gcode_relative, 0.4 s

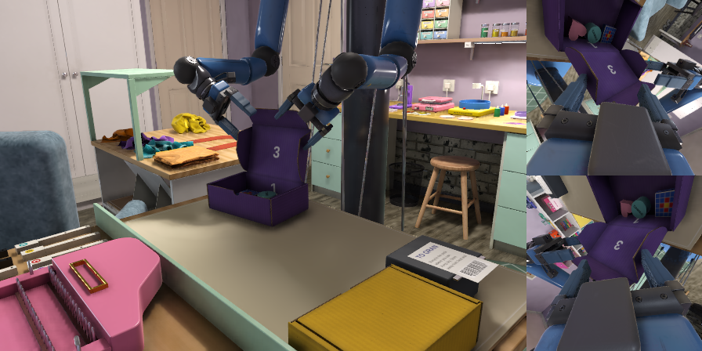R 471 -87 228, -18 75 -64, -20 -67 -72, 94. L 472 82 228, -17 -74 -65, 20 -67 72, 94. Base. Camera 1333 670 423, -75 -60 -29, -62 78 -3

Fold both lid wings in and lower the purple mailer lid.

T1 G91 G1 X-1.5 Y-6.2 Z11.5 A11.2 B-1.2 C-3.1 S93.6
T2 G91 G1 X-1.8 Y7.1 Z11.7 A-10.9 B-1.3 C3.0 S93.9
